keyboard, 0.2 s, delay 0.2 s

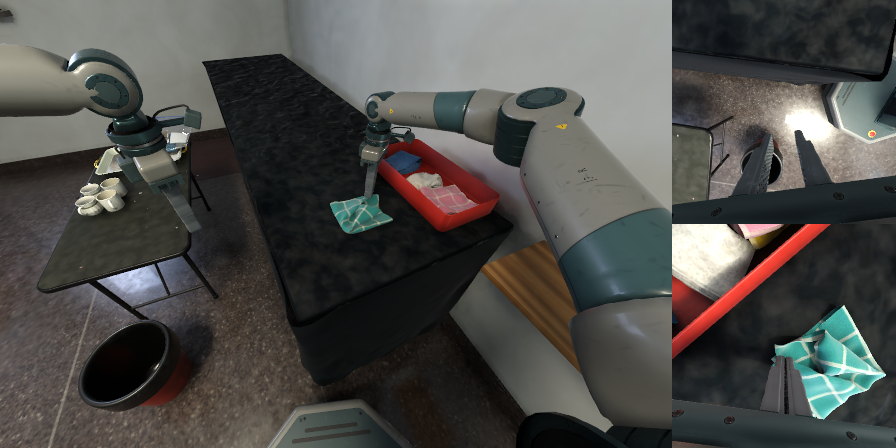R 108 496 620, -5 99 -11, -39 -12 -92, 2. L -309 362 363, 0 100 0, 65 0 -76, 34. Base. Head -6 46. Camera 524, 0 72 69, 100 0 0

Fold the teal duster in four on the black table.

R> d2 f1 w3 i1 l1 z14
